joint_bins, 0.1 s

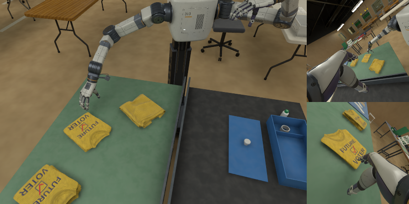R joints -25 63 22 84 48 -48 29, 415 -682 879, 0 -1 -100, 80 -60 1, 96, tips 15 -12 123, 21 104 125, 4 106 125, -13 106 121, -28 103 103. L joints 93 49 -51 97 133 -79 -30, 450 121 1365, -1 -39 -92, 3 92 -39, 96, tips 15 12 123, 21 -104 125, 4 -107 126, -12 -107 122, -28 -105 102. Torso joints 770. Camera 1330 -413 1769, -70 9 -71, 13 99 0

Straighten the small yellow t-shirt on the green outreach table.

123 128 132 131 135 130 120 255 128 128 128 128 128 128 128 128 128 128 128 128 128 128 128 128 128 128 128 128 128 128 255 128 128 128 128 128 128 128 128 128 128 128 128 128 128 128 128
